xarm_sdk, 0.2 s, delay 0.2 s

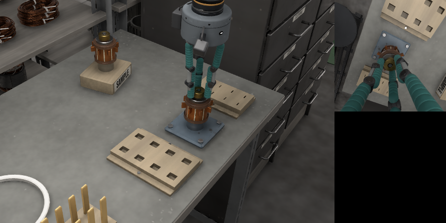R 563 108 120, 0 0 -100, 46 89 0, 28. Camera 247 849 689, 37 -69 -62, -86 -50 4
arm.set_servo_cartesian([563.5, 108.5, 119.8, -179.7, -0.1, 152.8])
arm.set_gripper_position(189)

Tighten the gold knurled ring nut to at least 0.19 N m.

arm.set_servo_cartesian([563.6, 107.5, 119.7, -180.1, 0.7, 99.1])
arm.set_gripper_position(0)
